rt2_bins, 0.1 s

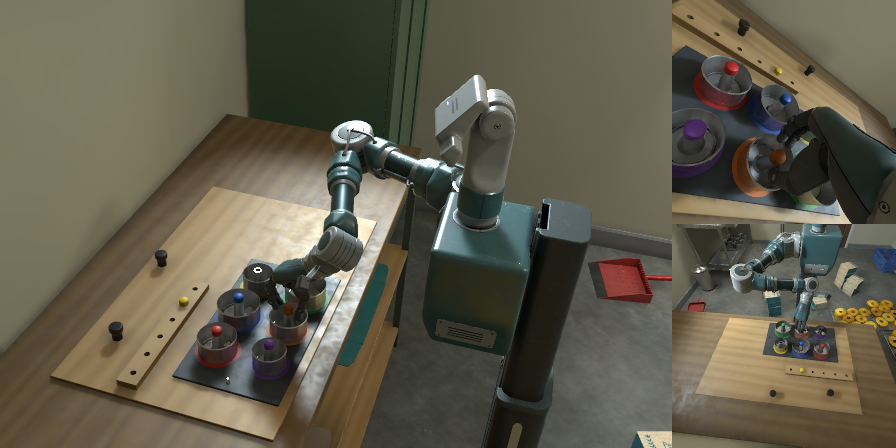R 409 -39 78, 3 -1 -100, 97 -24 3, 36, tips 15 21 124, 23 73 125, 6 72 125, -10 41 65, -22 39 59. Base. Camera 20 1081 1135, 21 -79 -58, -96 -28 4

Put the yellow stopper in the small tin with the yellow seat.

0 132 128 135 128 128 128 159 128 128 128 128 128 128 128 128 128 128 127 129 128 128 128 128 128 128
